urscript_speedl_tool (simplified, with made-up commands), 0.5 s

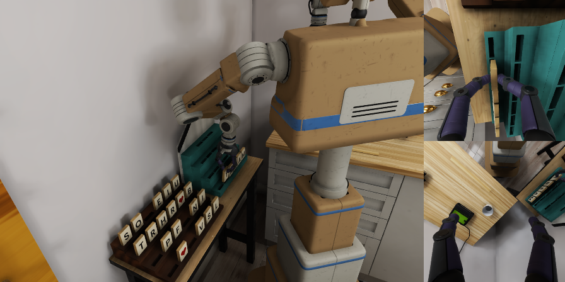R 411 342 1194, 0 100 0, -98 0 -18, 126, tips 0 -74 146, 0 74 147. L 16 750 1011, -11 99 6, -88 -12 46, 7, tips 0 12 146, 0 -12 147. Base. Camera 1646, -3 51 86, 100 6 0

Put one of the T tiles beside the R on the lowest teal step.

right: speedl(in_tool([0.000, 0.000, 0.000, 0.00, 0.00, 0.00]), a=5)
right: rq_move(0)
right: set_thumb([0.000, 0.000, 0.000])
right: set_index([0.000, 0.000, 0.000])
left: speedl(in_tool([0.000, -0.002, 0.006, 0.06, 0.01, 0.00]), a=5)
left: rq_move(255)
left: set_thumb([0.000, 0.000, 0.000])
left: set_index([0.000, 0.000, -0.003])
set_base([0.000, 0.000, 0.000])
